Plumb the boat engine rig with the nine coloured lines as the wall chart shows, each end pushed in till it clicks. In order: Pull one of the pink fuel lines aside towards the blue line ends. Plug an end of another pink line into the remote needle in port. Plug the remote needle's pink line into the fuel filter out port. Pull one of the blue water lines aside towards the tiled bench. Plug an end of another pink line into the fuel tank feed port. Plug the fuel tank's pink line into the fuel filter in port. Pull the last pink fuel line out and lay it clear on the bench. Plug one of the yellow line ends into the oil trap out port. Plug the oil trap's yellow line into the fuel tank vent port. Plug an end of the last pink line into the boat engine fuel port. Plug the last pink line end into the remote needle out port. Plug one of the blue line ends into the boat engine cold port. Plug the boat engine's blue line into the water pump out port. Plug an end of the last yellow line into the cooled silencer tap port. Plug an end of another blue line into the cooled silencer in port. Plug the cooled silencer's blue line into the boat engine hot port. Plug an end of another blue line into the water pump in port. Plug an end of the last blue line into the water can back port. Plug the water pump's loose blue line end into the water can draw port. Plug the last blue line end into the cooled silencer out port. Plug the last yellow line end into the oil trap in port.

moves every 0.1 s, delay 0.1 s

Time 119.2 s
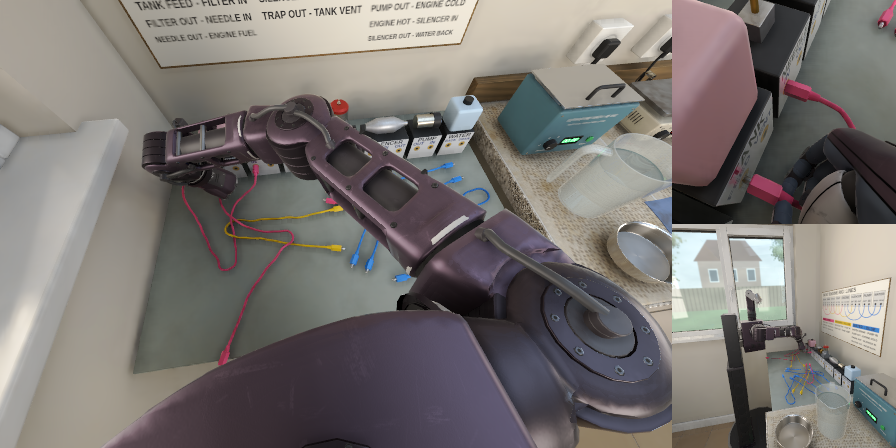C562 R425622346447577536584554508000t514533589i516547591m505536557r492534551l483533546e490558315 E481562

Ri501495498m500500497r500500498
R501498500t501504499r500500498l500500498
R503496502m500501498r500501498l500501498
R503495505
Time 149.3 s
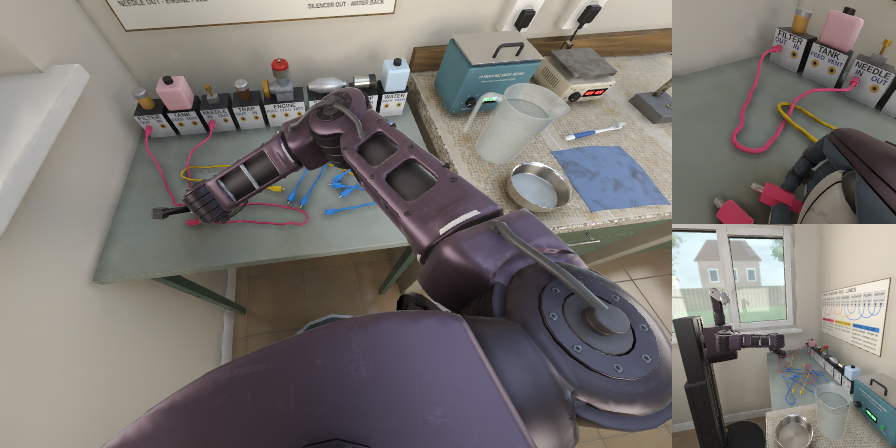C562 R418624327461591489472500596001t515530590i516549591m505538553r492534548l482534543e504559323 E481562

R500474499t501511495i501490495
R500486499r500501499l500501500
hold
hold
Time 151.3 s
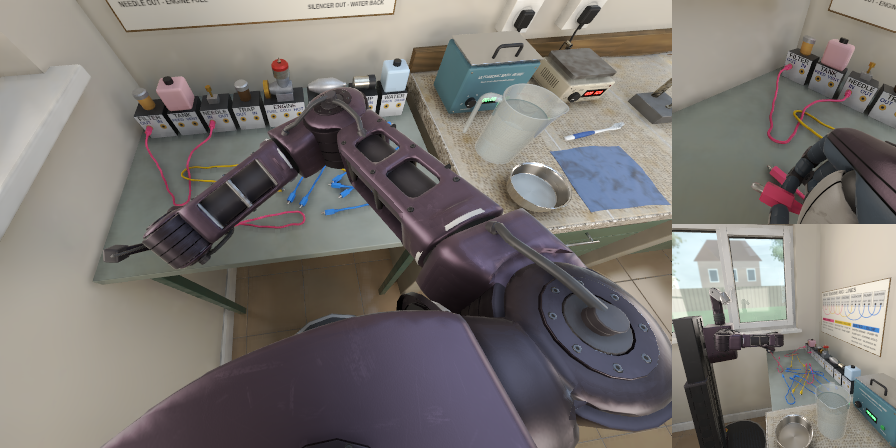C562 R422611303461591489472500596002t515530590i515550591m505538552r492536546l481536542e501559322 E481562

hold
B503500504
B509499515
B518498531
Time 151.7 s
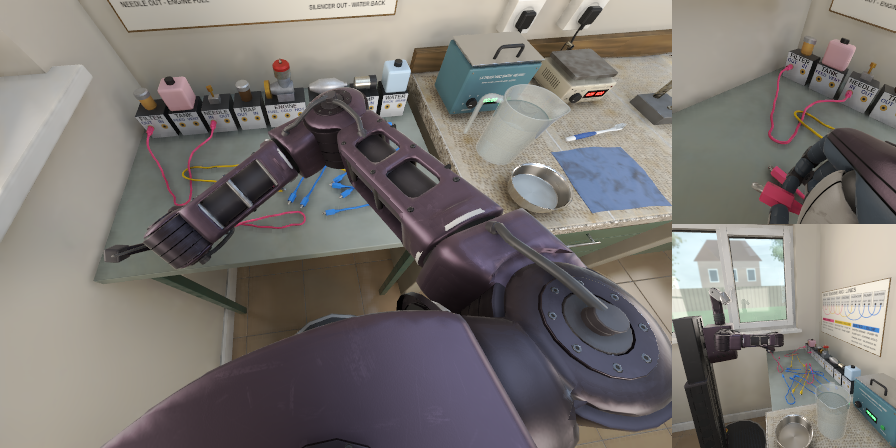C562 R422611303461591489472500596002t515530590i515550591m505538552r492536546l481536542e501559322 E481562

B528498546
B536498558
B540498567
B542498572
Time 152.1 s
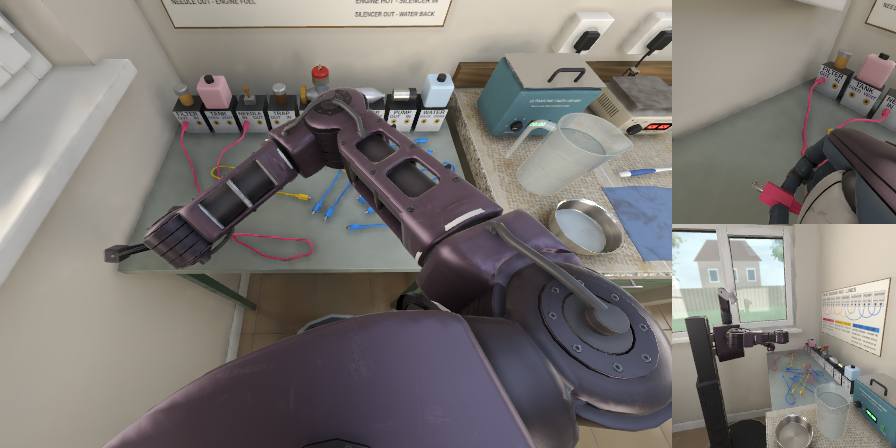C562 R422611303461591489472500596002t515530590i515550591m505538552r492536546l481536542e501559322 E481562

B542498570
B539498565
B533498556
B526499544
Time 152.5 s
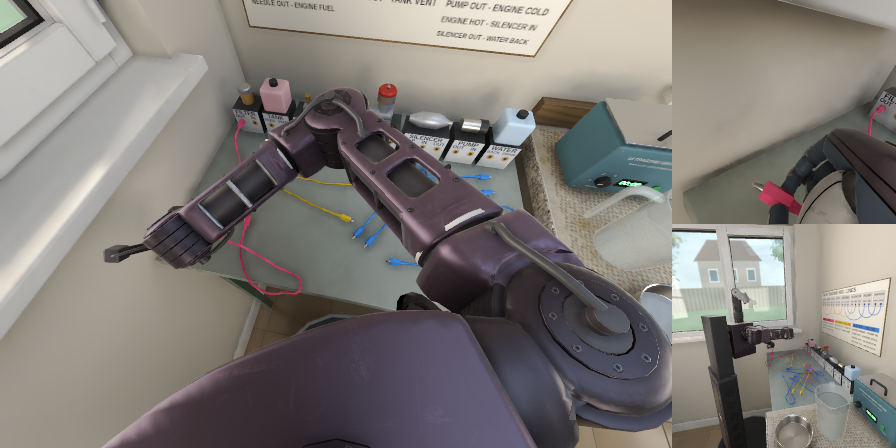C562 R422611303461591488472500596002t515529590i515550591m505538552r492536546l481536542e501559321 E481562

B518499530
B508499513
hold
hold
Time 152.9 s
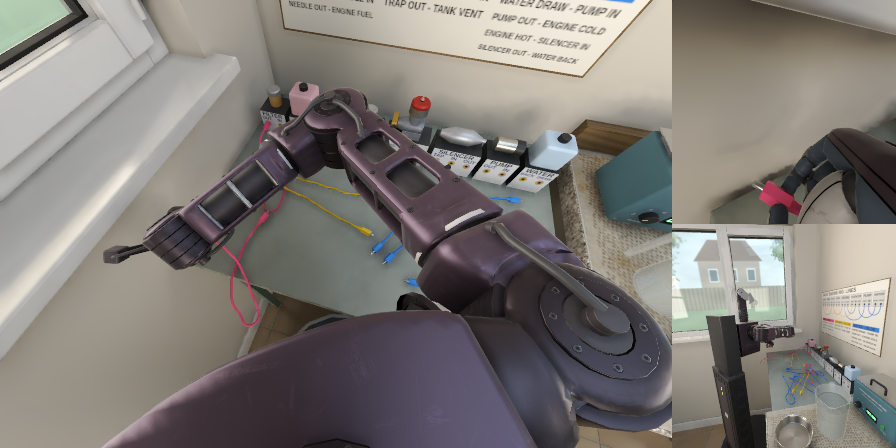C562 R422611302461591489472500596002t515529590i515550591m505538552r492536546l481536542e501559322 E481562

Rt500511494r500500501
hold
hold
hold
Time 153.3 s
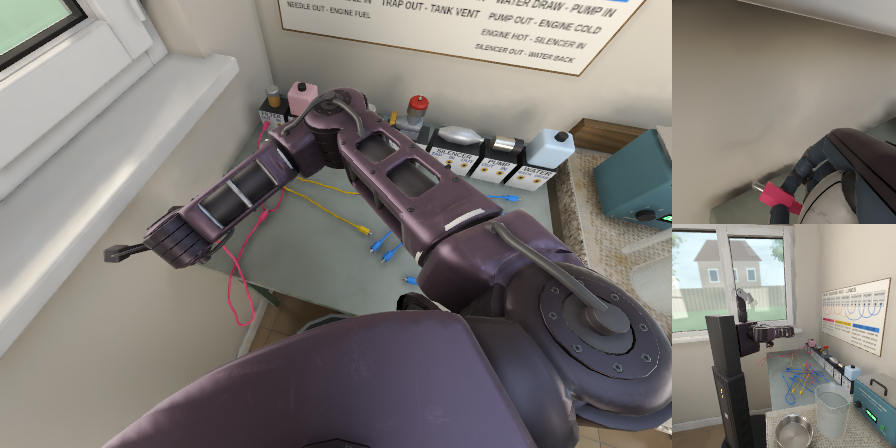C562 R422611303461591489472500596002t514530590i515550591m505538552r492536547l481536543e501559322 E481562

hold
R504476506496512499500e493457501
R509452514492524498500
R511437519490531498500t501512493i502489494e494410492
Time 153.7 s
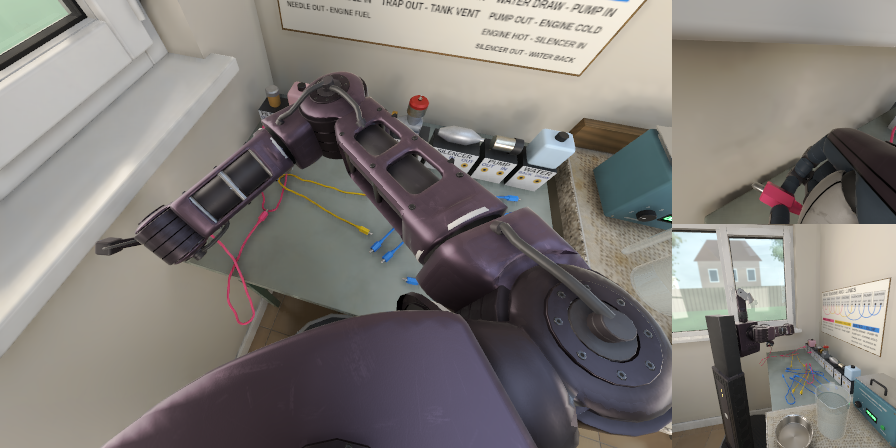C562 R423602306460591490487505599002t514530590i515550591m505538552r492536547l481536543e499546322 E481562

R512437519489532498500t502515492i503487493e501420487
R515442523489533500500t502517490i503485491e508433486
R518450529489534501500t503518488i504483489e514449489
R524464538489534503500t503520487i504481488e520462494
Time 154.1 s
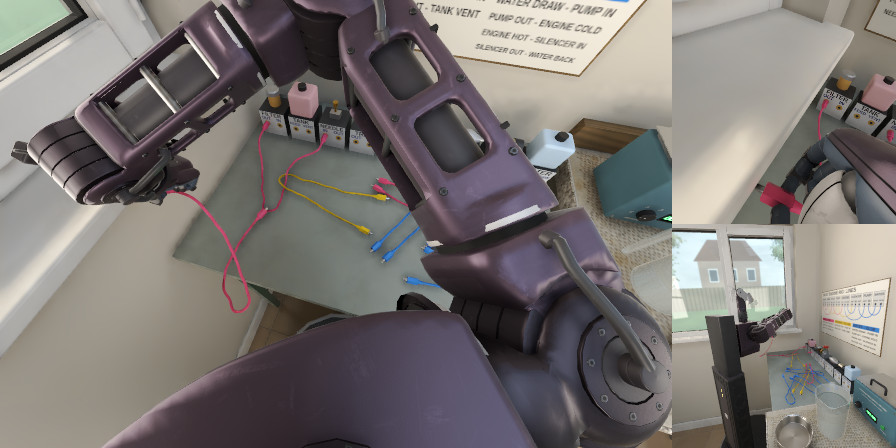C562 R429580316457590495531520593002t513530590i515550591m505538552r492536547l481536543e502519318 E481562

R527478546490533504500t505522484i504479485e523470496
R531491552490533505500t505522486e522475496
R532497555491533506500i504480486e519479496
R533500555492532507500e519492503
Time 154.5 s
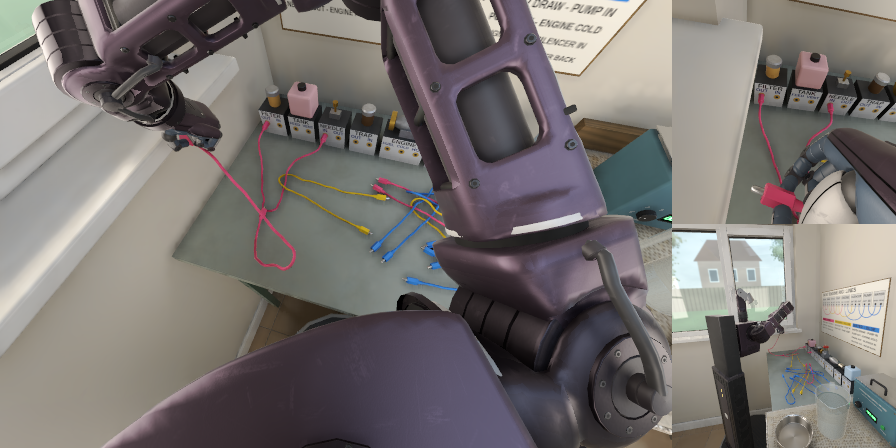C562 R439574333451587502563534570001t513531590i516549591m505538552r492536547l481536543e508510316 E481562

R532502553493532508500
R529511548494530508500
R525520541496527507500
R520527533497523506500
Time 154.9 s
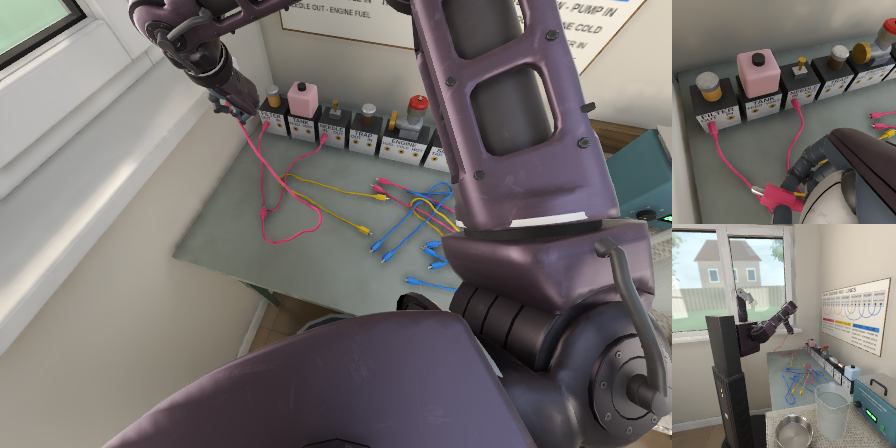C562 R452578356445582518582548531001t513531590i516550591m505538552r492536547l481536543e517513321 E481562

R515530525498519506500
R512532520499516505500t505520487i504481487
R510533516500514505500t504516491i503485491r500500499
R510534515500514504500t504511494i502489494r500501499l500500499e503527510
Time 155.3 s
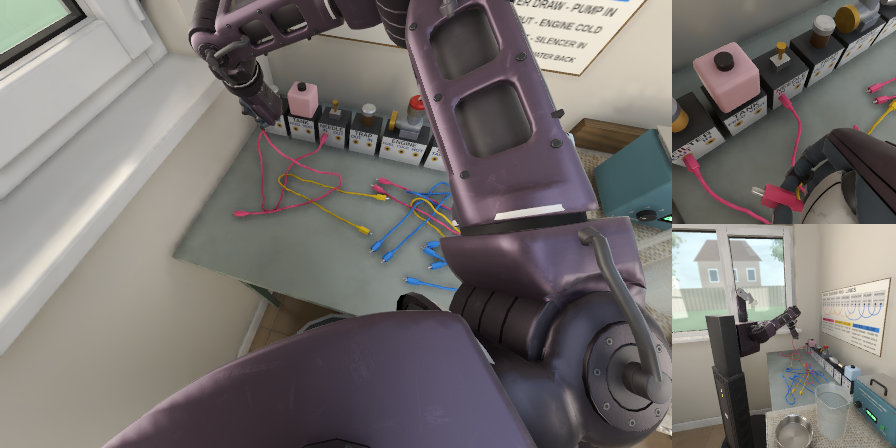C562 R457589365445579528583554512001t512531590i515550591m505538552r492536547l481536543e519519324 E481562

R509533515500513504500t503510495i502490495e506533511
R509533515500513504500
R509534515500513505500l501500501
R510533515500514505500e504532506
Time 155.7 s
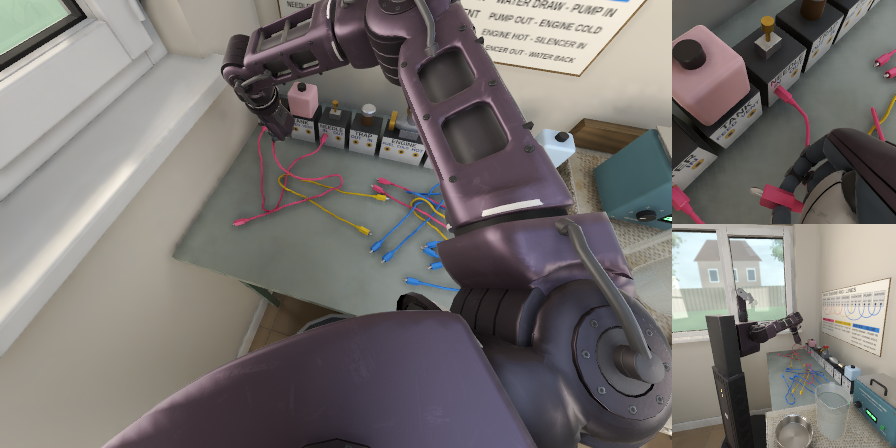C562 R461605373446575539580560494002t513530590i516550591m505538552r492537546l481536542e520534329 E481562

R509533515501514505500
R510533515501514504500
R508531514501512504500t503513493i502489494r500499501
R505520508501508503500t503512494i501490495
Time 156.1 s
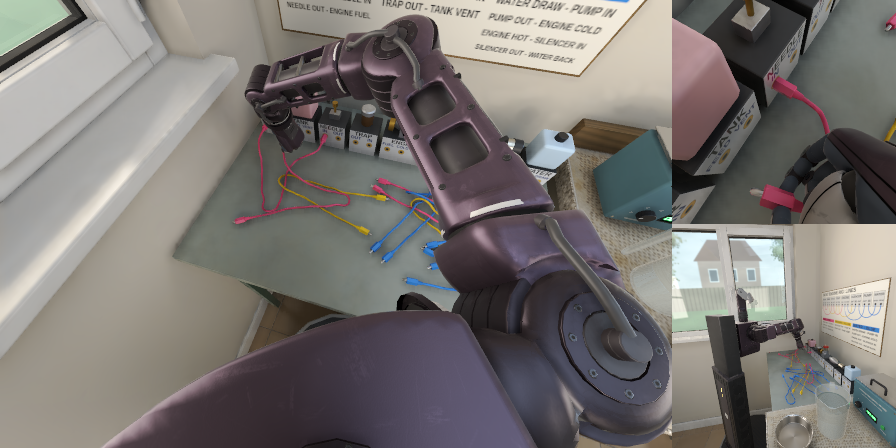C562 R465618380450572549574565480001t513530590i517549591m505538552r492537547l482536543e520546330 E481562

hold
R500500499
hold
hold
hold
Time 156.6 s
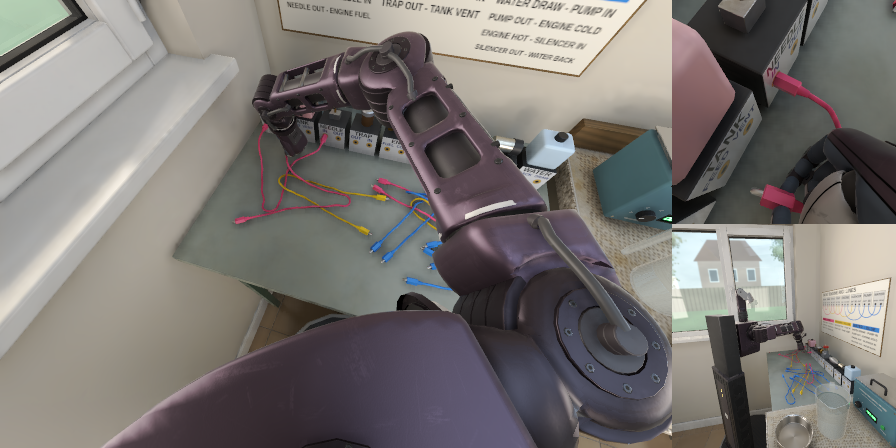C562 R466621381451571551572566478002t513530590i515550592m505538552r492536547l482536543e520547330 E481562

hold
R499498498
hold
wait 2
R503502507497503500500
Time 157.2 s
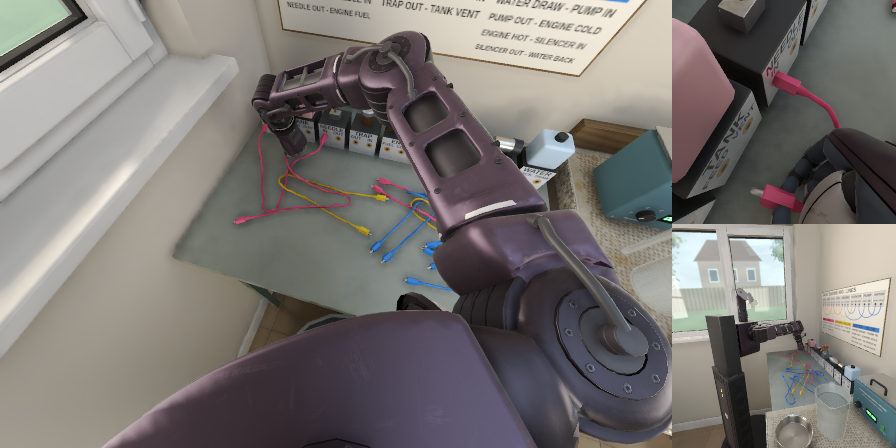C562 R466620380451571551572566478002t513530590i515550592m505538552r492536547l482536543e520547330 E481562

R505504515495505501500
R505503516496505501500
R504500512
R502499508500501500500
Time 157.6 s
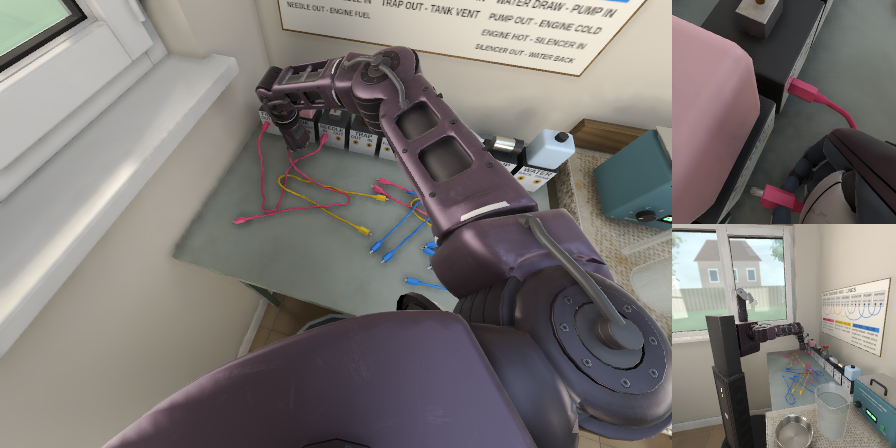C562 R468622386453573550570565471002t513530590i515550592m505538552r492536547l482536543e517551329 E481562

R500498506499501501500
R500498505
R501498506499502501500t503514492i502488493
R501498507499502500500t503515491i503486491
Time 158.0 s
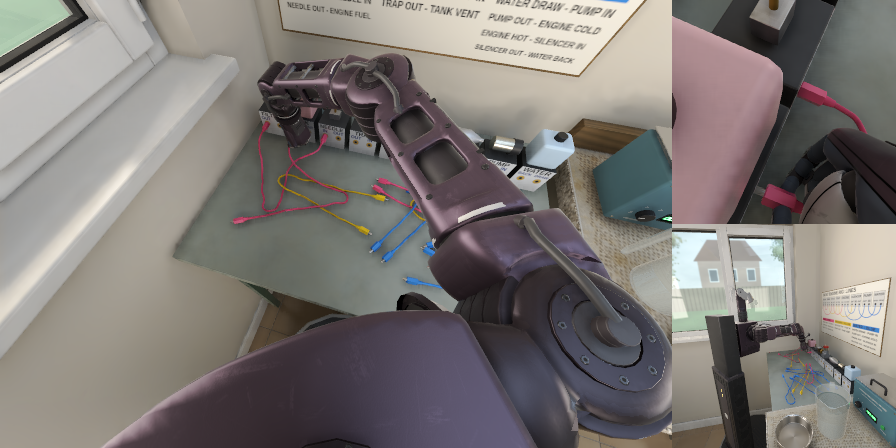C562 R468621388453573549569565469001t512531590i517550592m505538552r492536547l482536543e516553329 E481562

R501498507499502500500t504517490i501483489
R502497509t506517490i499482488
R502498509501502500500t507519488i502479485
R502499507505504498500i504479485
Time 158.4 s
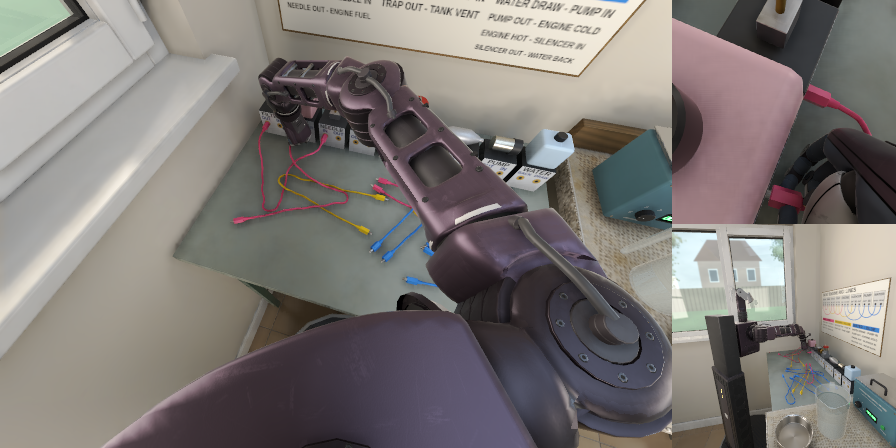C562 R469621390454574549568565466000t509532588i515551592m505538552r492536547l482536543e513555328 E481562

R501499505509508496500
R501498504512510495500t509519488
R501498504512510495500
R501497504508507496500
